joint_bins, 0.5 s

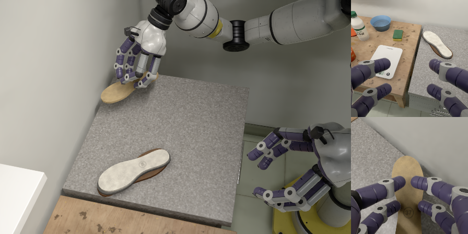R joints 44 37 -8 100 44 -100 96, 865 -537 119, 59 11 -80, 18 -98 0, 9, tips 29 -20 231, 29 15 230, -29 31 235, -29 -32 235. L joints 95 40 -73 133 -123 85 -19, 673 104 281, 74 -28 -61, -36 -93 0, 78, tips 29 52 234, 29 -52 234, -29 -52 234, -29 51 235. Torso joints 588. Camera 1041 451 1100, -22 -59 -78, -93 37 -1

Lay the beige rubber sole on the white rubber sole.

189 114 62 92 142 103 168 11 128 128 128 128 128 128 128 128 128 128 128 128 128 128 128 128 128 128 128 98 128 128 128 128 128 128 128 128 128 128 128 128 127
